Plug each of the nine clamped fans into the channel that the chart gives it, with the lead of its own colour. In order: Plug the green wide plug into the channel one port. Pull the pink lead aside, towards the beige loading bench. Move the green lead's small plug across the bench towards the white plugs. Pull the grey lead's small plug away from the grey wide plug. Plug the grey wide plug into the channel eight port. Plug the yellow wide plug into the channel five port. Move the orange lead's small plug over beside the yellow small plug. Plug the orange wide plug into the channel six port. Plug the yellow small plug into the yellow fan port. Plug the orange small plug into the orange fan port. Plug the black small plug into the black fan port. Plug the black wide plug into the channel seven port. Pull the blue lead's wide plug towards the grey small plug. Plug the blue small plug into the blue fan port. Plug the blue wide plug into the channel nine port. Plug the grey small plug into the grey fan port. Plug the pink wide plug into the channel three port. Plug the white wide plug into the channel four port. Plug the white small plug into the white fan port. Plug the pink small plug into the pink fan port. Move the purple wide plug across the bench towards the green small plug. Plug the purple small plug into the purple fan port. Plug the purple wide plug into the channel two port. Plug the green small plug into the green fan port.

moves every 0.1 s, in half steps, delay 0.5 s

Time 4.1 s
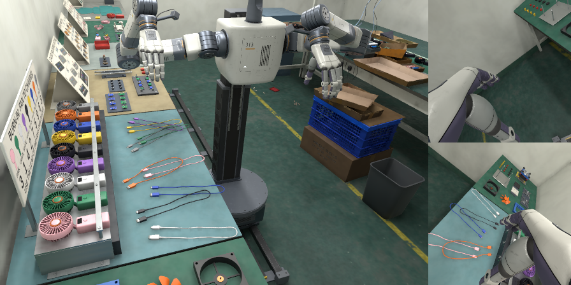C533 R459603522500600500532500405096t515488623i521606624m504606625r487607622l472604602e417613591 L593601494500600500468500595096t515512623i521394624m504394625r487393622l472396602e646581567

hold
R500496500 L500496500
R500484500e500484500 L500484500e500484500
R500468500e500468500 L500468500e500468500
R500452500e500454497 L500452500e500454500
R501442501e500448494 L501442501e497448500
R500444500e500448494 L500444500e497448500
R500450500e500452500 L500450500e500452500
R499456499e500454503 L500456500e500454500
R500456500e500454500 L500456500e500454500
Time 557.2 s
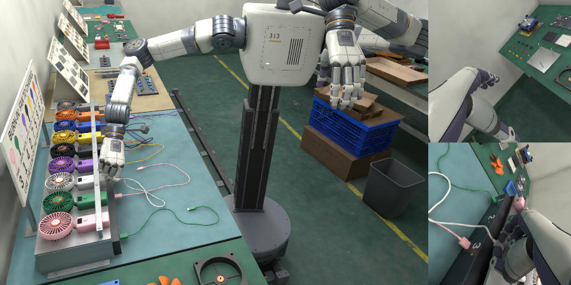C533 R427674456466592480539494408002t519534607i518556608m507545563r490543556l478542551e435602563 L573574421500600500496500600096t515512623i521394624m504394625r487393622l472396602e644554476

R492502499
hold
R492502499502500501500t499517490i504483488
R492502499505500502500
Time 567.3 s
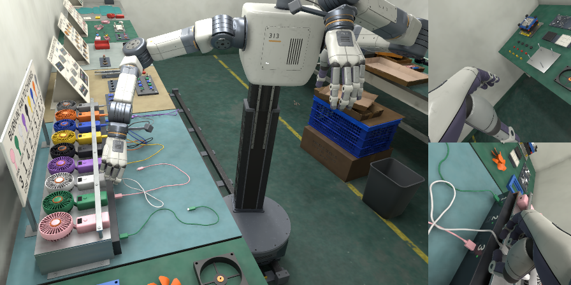C533 R430673458468594489533500405011t517529606i517566608m506544574r490540566l479539560e435601562 L573574420500600500496500600096t515512623i521394624m504394625r487393622l472396602e644554476

R526534605504488491500e581554601
R518540604503490493500e594556595
R513542601e605556585
R505540587e598548567
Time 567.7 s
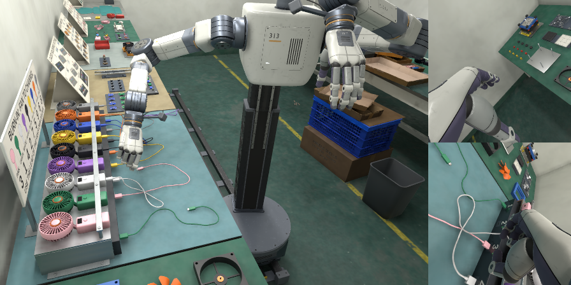C533 R441670473469594489534500406011t517528606i517566608m506544574r490540566l479539560e440606577 L573574421500600500496500600096t515512623i521394624m504394625r487393622l472396602e644554476

R502532566e576534546
R497518536e541518522
R499508513
hold
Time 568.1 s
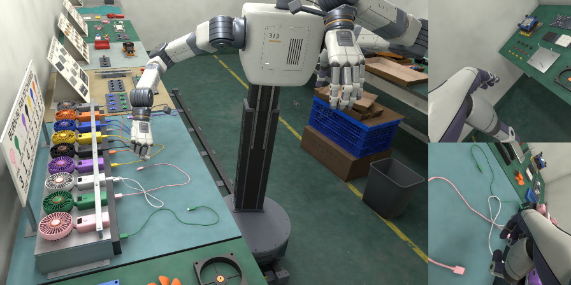C533 R446677493474596489540500409011t517528606i517566608m506544574r490540566l479539560e454615597 L573574421500600500496500600096t515512623i521394624m504394625r487393622l472396602e644554476

hold
R500500500
R496512500499496502500
R488534497499490502500
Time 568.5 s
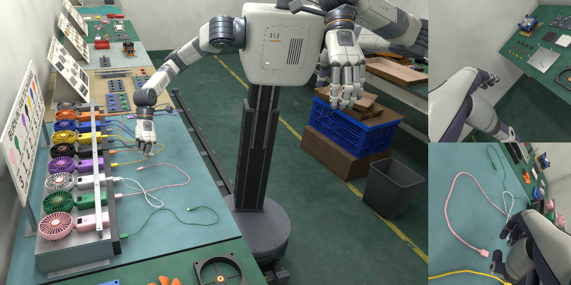C533 R446682504475596489541500409011t517528606i517566608m506544574r490540566l479539560e470622607 L573574421500600500496500600096t515512623i521394624m504394625r487393622l472396602e645554476

R483556495498482504500
R481568494498478504500
R482568496498482504500
R486558496
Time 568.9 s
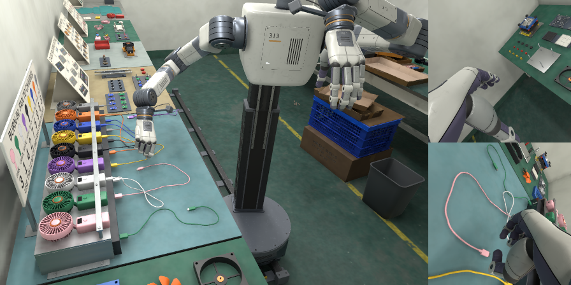C533 R446682504475596489541500409011t517528606i517566608m506544574r490540566l479539560e470622607 L573574421500600500496500600096t515512623i521394624m504394625r487393622l472396602e644554476

R493540497
hold
Ri500501501
R498508504
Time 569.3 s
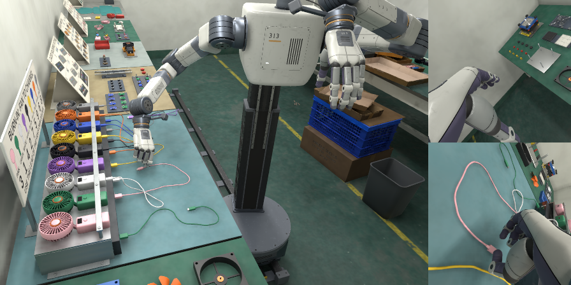C533 R443693503474595485551500414011t517528606i517566608m506544574r490540566l479539560e467623604 L573574421500600500496500600096t515512623i521394624m504394625r487393622l472396602e644554476

hold
Rt500504501i500497502
hold
R497508501t500504500i500496501
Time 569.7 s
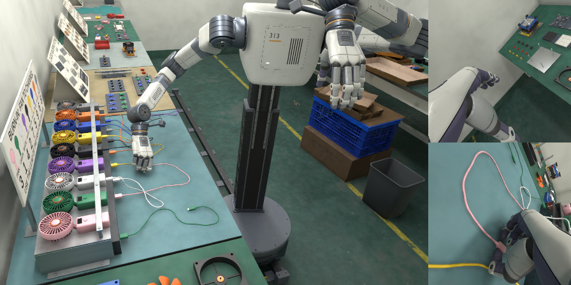C533 R442699503474595484553500415011t517528606i518564607m506544574r490540566l479539560e466625601 L573573421500600500496500600096t515512623i521394624m504394625r487393622l472396602e644554476

Rt500503500i500496501
Rt500503500i500496501
Ri500496501
Rt500497500i500496501
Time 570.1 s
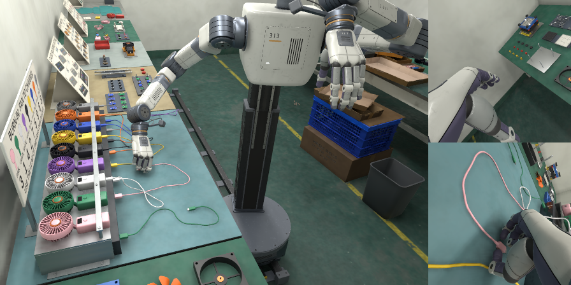C533 R442699502474595483553500415009t517529606i518564607m506544574r490540566l479539560e466625601 L573574421500600500496500600096t515512623i521394624m504394625r487393622l472396602e644554476

Ri500496501
Ri500495501
Rt500502499i500498499
Rt501508497i501495497m500500498r500500498l500500498
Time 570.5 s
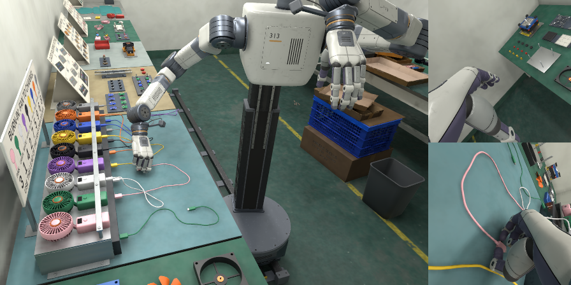C533 R442699502474595483553500415004t517533606i518561607m506544574r490540566l479539560e466625600 L573574421500600500496500600096t515512623i521394624m504394625r487393622l472396602e645554476

Rt502512495i502490495m500500497r500500497l500500497
Rt502511495i502490496m500500497r500500497
Rm500500497r500500497l501500497
Rm500500497r500500497
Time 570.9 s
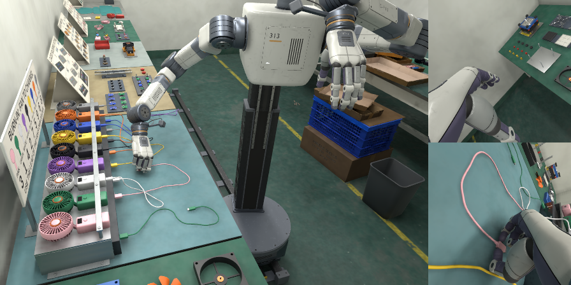C533 R442699502474595483553500415006t517530606i518560607m506544574r490540566l479539560e466625600 L574574421500600500496500600096t515512623i521394624m504394625r487393622l472396602e645554476

R499504506t501510495i502489495m500500497r500500497l501501498
R499498506m500500497r500500497l500500498
R499492506i501488495m500500497l500500498
R500484504t501511494m500500497r500501497l500500498
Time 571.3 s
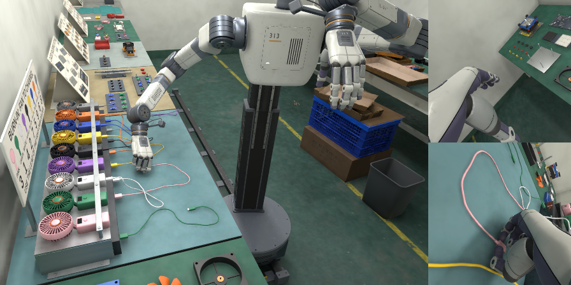C533 R442699502474595483553500415001t518535605i519559606m506544571r490540563l479539557e466625600 L573574421500600500496500600096t515512623i521394624m504394625r487393622l472396602e644554476

R500470500t500510495i501490495m500500497l500501498
R500462500t500506497i501493497
R500472500t500505498i501494498m500501498r499501499l500501499
Rl500501499
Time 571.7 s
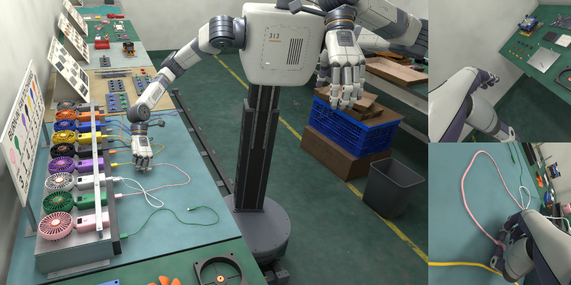C533 R442698502474595484553500415001t518535606i520559607m506544567r491540559l479540554e466625601 L573574421500600500496500600096t515512623i521394624m504394625r487393622l472396602e644554476

Rt500505497r499501499
Ri501495497r500502499
hold
R509488493
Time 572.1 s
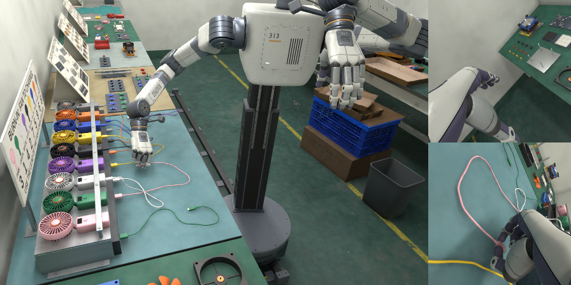C533 R441693503474595484553500415001t518535606i518558608m506544563r491541557l479541552e465623602 L573574421500600500496500600096t515512623i521394624m504394625r487393622l472396602e644554476

R524470480498502499500t501506497i501494497
R541450466
R552438451498504499500
R556434433498506499500
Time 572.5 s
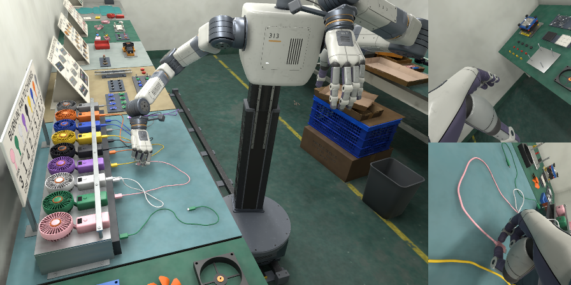C533 R441692503474595484553500415002t518534606i518558608m506545562r490542556l478542551e465622603 L573574421500600500496500600096t515512623i521394624m504394625r487393622l472396602e644554476

R550440419497508497500
R543448407497508497500
R536456402497506497500e480542417
R534462397497506497500
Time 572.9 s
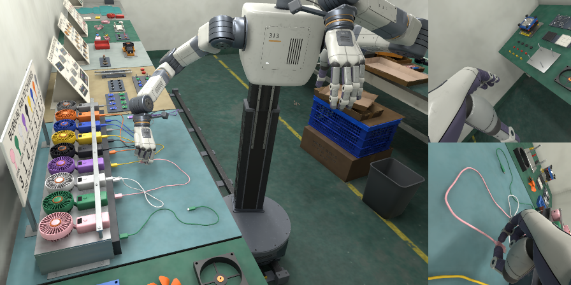C533 R447686499474595484552500415002t518534606i518558608m506545562r490543556l478542551e465622602 L573574421500600500496500600096t515512623i521394624m504394625r487393622l472396602e644554476

R529472395497506497500
R523480392497506497500
R518488388496506498500
R516494389496508498500t500508496i501493496
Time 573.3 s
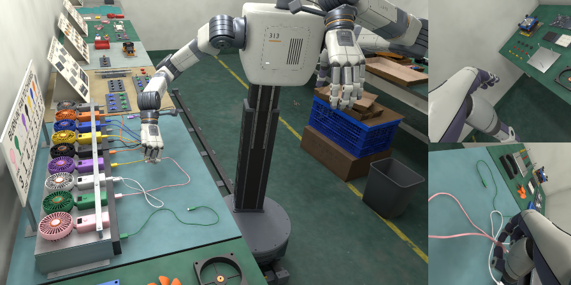C533 R456675483475595484548497412002t518534606i518558608m506545562r490543556l478542551e462626594 L573574421500600500496500600096t515512623i521394624m504394625r487393622l472396602e644554476

R512498387497508497500t501510495i502492495e509526388
R503500388497506497500t501511495i502490495e515522391
R492502388497506497500t501512494i502489494
R475506391496506498500t501513493i502488493
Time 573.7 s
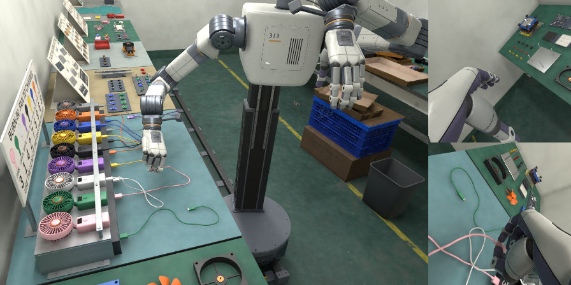C533 R461670463476596483544495410002t518534606i518558608m506545562r490543556l478542551e458633575 L573574421500600500496500600096t515512623i521394624m504394625r487393622l472396602e644554476

R460510397496506498500t502514492i503487492
R445514406496506498500t502515492i503486492
R435516415496506498500
R434518432496504498500
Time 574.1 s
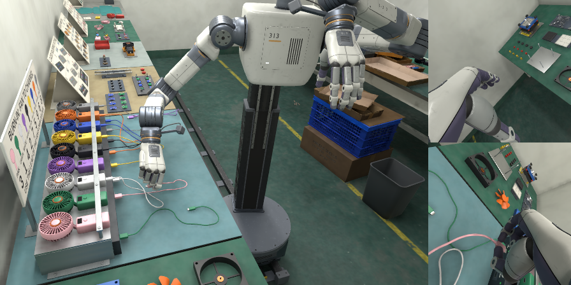C533 R463669441477596483540493408001t518535606i519558608m506545562r490543556l478542551e458638553 L573574421500600500496500600096t515512623i521394624m504394625r487393622l472396602e644554476

R441520455
R458516477
R477510492
Rt501513493i502488493
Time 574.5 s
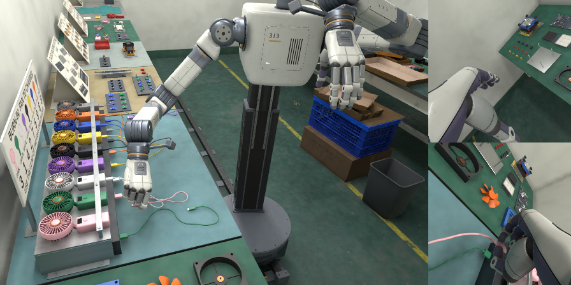C533 R454671422477596483536492407001t518535607i518558608m506545562r490543556l478542551e460637534 L573574421500600500496500600096t515512623i521394624m504394625r487393622l472396602e644554476

Rt501509495i502492495
Rt501507496i502493496
hold
R496500498508500497500
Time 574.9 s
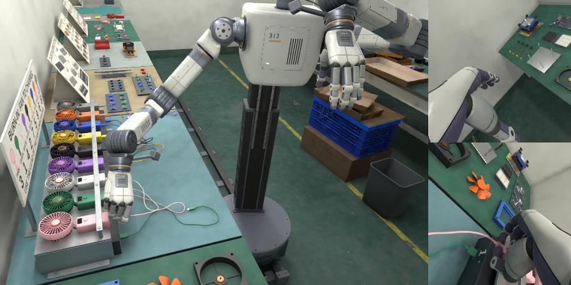C533 R444675413478596482534490407001t518535607i518558608m506545562r490543556l478542551e461633523 L573574421500600500496500600096t515512623i521394624m504394625r487393622l472396602e644554476

R495498498513498495500
R493496495511498496500
R496500498505498498500
hold
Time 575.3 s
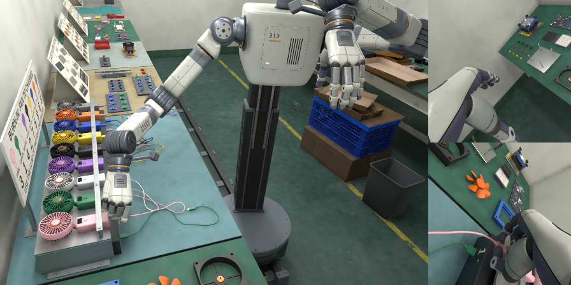C533 R444675413478596482534490407001t518535606i519557608m506545562r490543556l478542551e461633523 L573574421500600500496500600096t515512623i521394624m504394625r487393622l472396602e644554476

hold
hold
hold
hold
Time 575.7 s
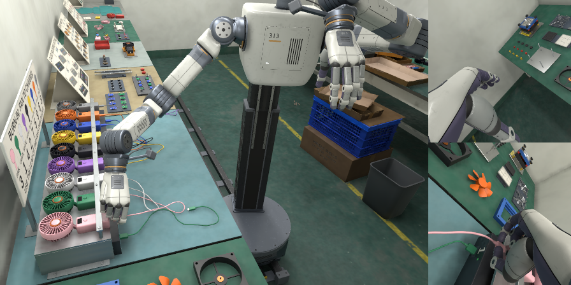C533 R443674413480597487535495406001t518535606i519557608m506545562r490543556l478542551e461631520 L573574421500600500496500600096t515512623i521394624m504394625r487393622l472396602e644554476

R498498499
R496498500t501508497
hold
R496500498
hold
R496502498t501508496i501492495
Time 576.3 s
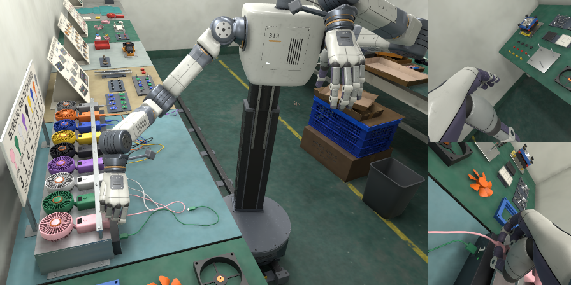C533 R443674413480597488535495407001t518535606i519557608m506545562r490543556l478542551e461631520 L573574421500600500496500600096t515512623i521394624m504394625r487393622l472396602e644554476

Rt501510494i501490494
R496500500t501512493i501489493
Rt501513493i501488493
Rt501515492i502486492
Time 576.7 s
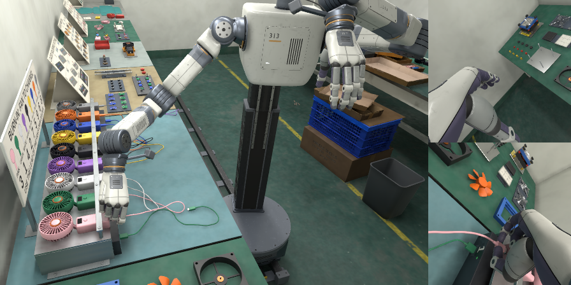C533 R443674413480597488535495407001t518535607i520558608m506545562r490543556l478542551e460631519 L573574421500600500496500600096t515512623i521394624m504394625r487393622l472396602e644554476

R496498498t501516491i503485491
Rt501516490i503485490
hold
hold
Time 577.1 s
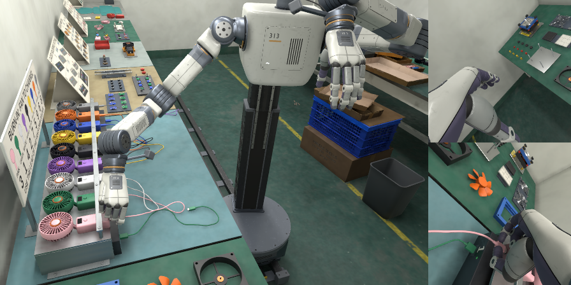C533 R442674413480597488535495407001t519535607i518558608m506545562r490543556l478542551e460631519 L573574421500600500496500600096t515512623i521394624m504394625r487393622l472396602e644554476

R496500498
R494500499
hold
R492500499
